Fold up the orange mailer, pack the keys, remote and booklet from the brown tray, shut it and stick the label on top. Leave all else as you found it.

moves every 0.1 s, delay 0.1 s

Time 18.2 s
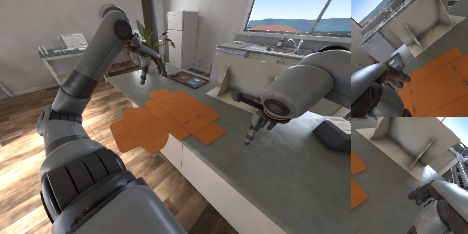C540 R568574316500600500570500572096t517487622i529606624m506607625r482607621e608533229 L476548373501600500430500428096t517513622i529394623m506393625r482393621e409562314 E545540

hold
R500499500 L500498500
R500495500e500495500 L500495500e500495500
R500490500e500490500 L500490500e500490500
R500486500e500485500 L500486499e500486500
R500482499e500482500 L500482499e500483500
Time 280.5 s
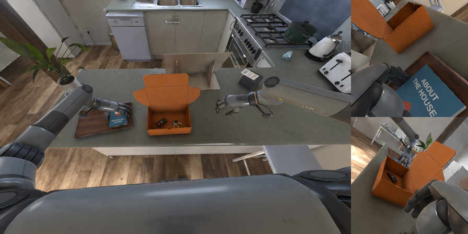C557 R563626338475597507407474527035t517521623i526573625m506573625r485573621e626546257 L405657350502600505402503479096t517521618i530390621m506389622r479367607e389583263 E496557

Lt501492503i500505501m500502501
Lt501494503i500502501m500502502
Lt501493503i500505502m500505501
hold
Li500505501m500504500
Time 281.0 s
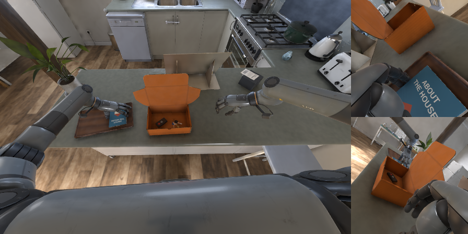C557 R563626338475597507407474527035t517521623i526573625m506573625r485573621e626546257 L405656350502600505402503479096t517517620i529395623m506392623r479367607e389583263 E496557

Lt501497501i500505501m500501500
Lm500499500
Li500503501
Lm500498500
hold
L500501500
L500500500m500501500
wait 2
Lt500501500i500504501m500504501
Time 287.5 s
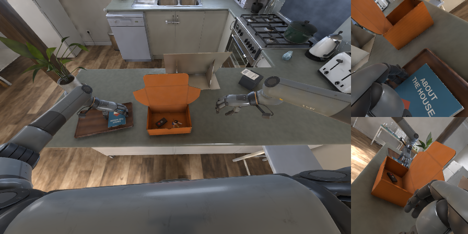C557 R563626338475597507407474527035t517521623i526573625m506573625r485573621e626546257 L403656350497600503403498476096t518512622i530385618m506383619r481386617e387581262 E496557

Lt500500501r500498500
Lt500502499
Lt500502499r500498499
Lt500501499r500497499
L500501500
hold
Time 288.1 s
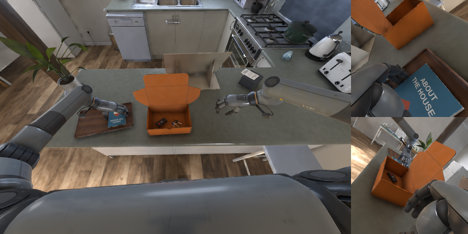C557 R563626338475597507407474527035t517521623i526573625m506573625r485573621e626546257 L403656350497600503403498476096t518512621i530385618m506384619r481382617e387581262 E496557

Lr500499500
hold
hold
L500501500499500501500
L500500500
hold
L500501500500500501500
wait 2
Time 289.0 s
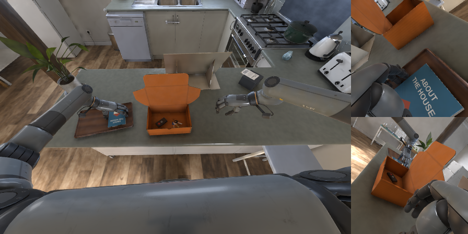C557 R563626338475597507407474527035t517521623i526573625m506573625r485573621e626546257 L403656350496600503403497475096t518512621i530385618m506384619r481381616e387581262 E496557

hold
Lt500501500
Lt500499500
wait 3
Lt500499500
hold
hold
L500500500500500500500t500499500
L500499500500500499500
Lt500498500
L500499501t500498501
Lt500498501
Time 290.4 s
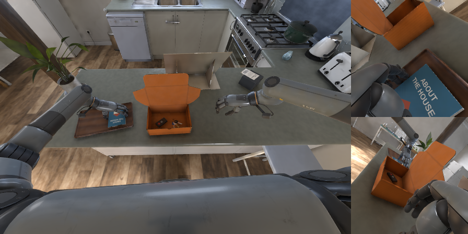C557 R563626338475597507407474527035t517521623i526573625m506573625r485573621e626546257 L403656349497600503403498475096t519509622i530385618m506384620r481381616e387581262 E496557

Lt500498501
Lt499504499i500502501m500502502
Lt499506498i500504502m500505501
Lt500499501i500504502
Lt500501500i500504502m500505501
Lt500497501i500504502m500505501
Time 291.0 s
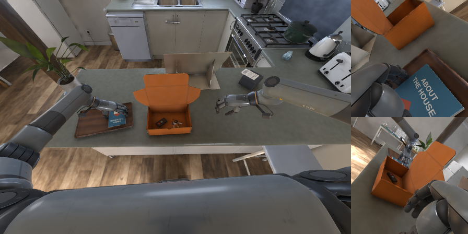C557 R563626338475597507407474527035t517521623i526573625m506573625r485573621e626546257 L403656350497600503403498475096t518512621i530388619m506388621r481381616e387581262 E496557

Lt500499500i500505502
Lm500505501
Li500505502m500505501
Lt500498501
Lt500497501
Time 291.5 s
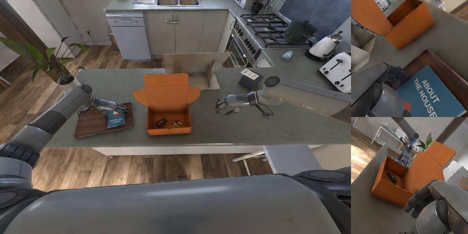C557 R563626338475597507407474527035t517521623i526573625m506573625r485573621e626546257 L403656350498600503403498475096t518511622i529393622m506392622r481381616e387581262 E496557

L499501499500500500500t501496501m500503500
Lm500502500
hold
hold
L500502500500500500500
L500504500500500499500
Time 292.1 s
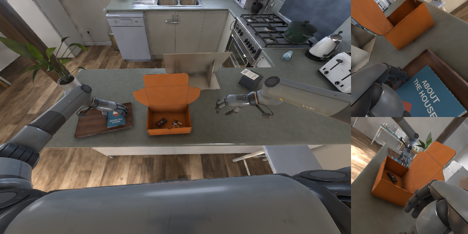C557 R563626338475597507407474527035t517521623i526573625m506573625r485573621e626546257 L403656350498600503403499475096t518511622i529393622m506393621r481381616e387581262 E496557

L500505500
L500505500
L500505500m500501500
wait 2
L499503500
L499502500
L500500500
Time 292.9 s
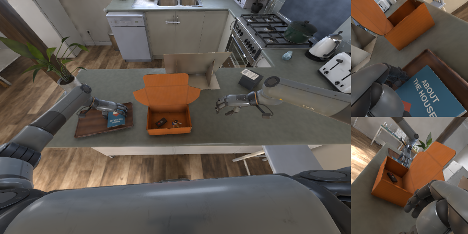C557 R563626338475597507407474527035t517521623i526573625m506573625r485573621e625546258 L403656350499600503403500475096t518512621i529393622m506392621r481381616e387581263 E496557

L500499500
L500497500
L500495500
L500493500
L500491500
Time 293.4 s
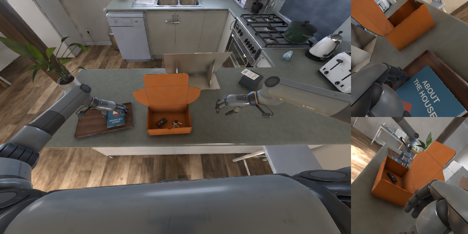C557 R563626338475597507407474527035t517521623i526573625m506573625r485573621e626546257 L403655350499600503403499475096t519511622i529393622m506393621r481381616e387581262 E496557

L500488500
L500487500
L500491499
hold
hold
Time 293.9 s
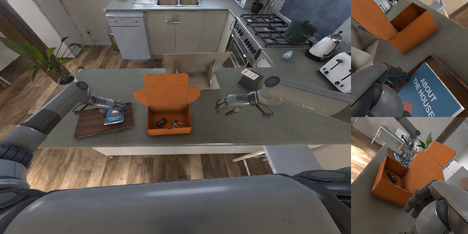C557 R563626338475597507407474527035t517521623i526573625m506573625r485573621e626546257 L403650349499600503403499475096t519511622i529393622m506393621r481381616e385579261 E496557

hold
L502500493
L504500486
L504499482
L504499482
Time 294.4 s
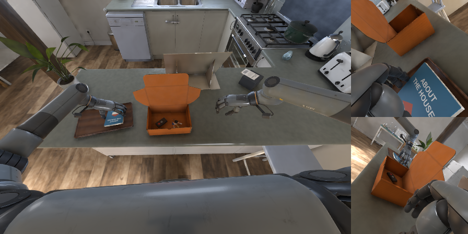C557 R563626338475597507407474527035t517521623i526573625m506573625r485573621e626546257 L404650346499600503403499475096t519511622i529393622m506393621r481381616e384578257 E496557

L504500483
L505500483
L504501485e493492487
L503503487e495495490
L502506492e499501495
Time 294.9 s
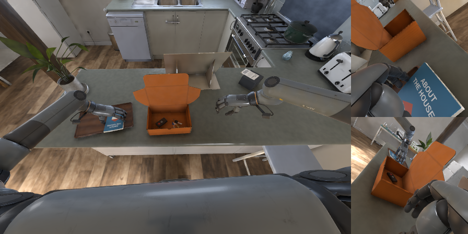C557 R563626338475597507407474527035t517521623i526573625m506573625r485573621e626546257 L406650337498600503403499475096t519511622i529393622m506393621r481381616e380576249 E496557

L501509497
L500510499
L500510500
hold
L500503500
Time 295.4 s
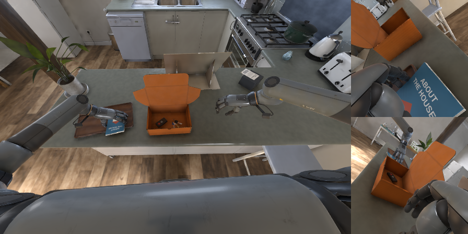C557 R563626338475597507407474527035t517521623i526573625m506573625r485573621e626546257 L406655336499600503403500475096t519511622i529393622m506393621r481381616e380578248 E496557

hold
hold
L500503500
L500505500
L500506500
L500506500
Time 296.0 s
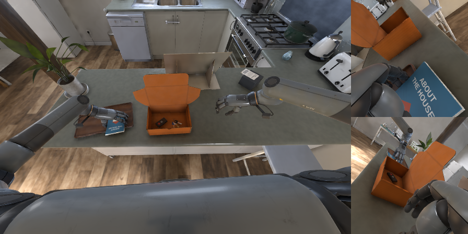C557 R563626338475597507407474527035t517521623i526573625m506573625r485573621e626546257 L406656336499600503403500475096t519512621i529393622m506393621r481381616e381578248 E496557

Lm500501501
hold
L499502500
L499500500
hold
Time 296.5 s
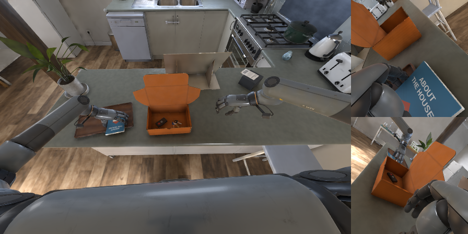C557 R563626338475597507407474527035t517521623i526573625m506573625r485573621e626546258 L406656336499600504403500475096t519512621i529393622m506393621r481381616e381579249 E496557

hold
hold
Li499506502m500505501
hold
hold
Li500505501
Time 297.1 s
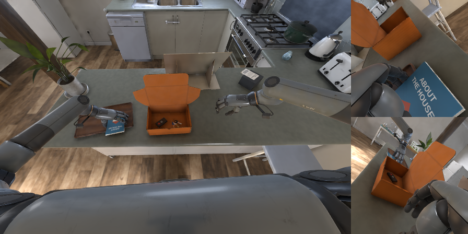C557 R563626338475597507407474527035t517521623i526573625m506573625r485573621e626546257 L406656336499600503403500475096t519512621i529394622m506393622r481381616e381579248 E496557

hold
Li500504501
Lt500494501
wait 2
L499499499
L500497500
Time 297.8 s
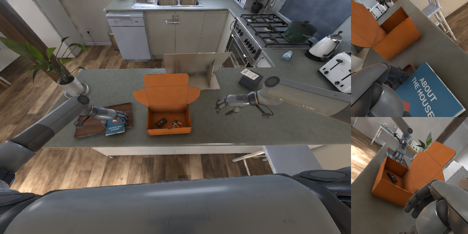C557 R563626338475597507407474527035t517521623i526573625m506573625r485573621e626546257 L406656336499600503403500475096t519511621i529394622m506393622r481381616e381579248 E496557

L500494500
L500491500
L500487500
L500484500
L501489499
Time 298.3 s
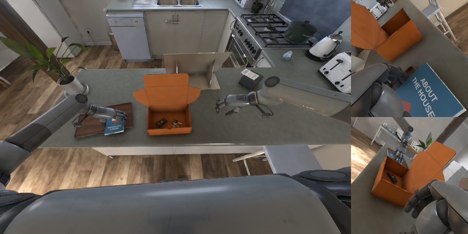C557 R563626338475597507407474527035t517521623i526573625m506573625r485573621e626546257 L406652336498600503403499475096t519511621i529394622m506394622r481381616e380577247 E496557

hold
L500499500
hold
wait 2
Lr501505502
hold
